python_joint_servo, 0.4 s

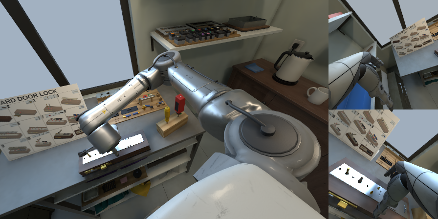R joints 77 37 -87 116 -139 92 -65, 518 -56 98, 3 0 -100, 96 -27 3, 72, tips 9 -10 133, 17 110 135, 6 47 86, -11 43 71. L joints -16 86 59 129 95 -95 32, 405 514 466, 0 0 -100, -100 0 0, 104, tips 9 10 133, 25 -112 135, 7 -113 135, -11 -113 131. Torso joints 721. Base. Head -39 46. Camera 117 -48 661, 54 -44 -72, -63 -78 0
right.servo_j([1.349, 0.641, -1.514, 2.020, -2.420, 1.612, -1.140])
right.gripper.move(0.072)
right.move_thumb(0.009, -0.010, 0.133)
right.move_index(0.017, 0.110, 0.135)
right.move_middle(0.006, 0.047, 0.086)
right.move_ring(-0.011, 0.043, 0.071)
left.servo_j([-0.276, 1.498, 1.026, 2.248, 1.655, -1.656, 0.566])
left.gripper.move(0.104)
left.move_thumb(0.009, 0.010, 0.133)
left.move_index(0.025, -0.112, 0.135)
left.move_middle(0.007, -0.113, 0.135)
left.move_ring(-0.011, -0.113, 0.131)
torso.move(0.721)
base.move(0.000, 0.000, 0.000)
head.move(-0.678, 0.800)

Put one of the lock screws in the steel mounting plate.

right.servo_j([1.348, 0.663, -1.517, 2.024, -2.421, 1.596, -1.149])
right.gripper.move(0.064)
right.move_thumb(0.010, -0.002, 0.134)
right.move_index(0.016, 0.104, 0.136)
right.move_middle(0.007, 0.047, 0.081)
left.servo_j([-0.276, 1.498, 1.026, 2.249, 1.656, -1.656, 0.567])
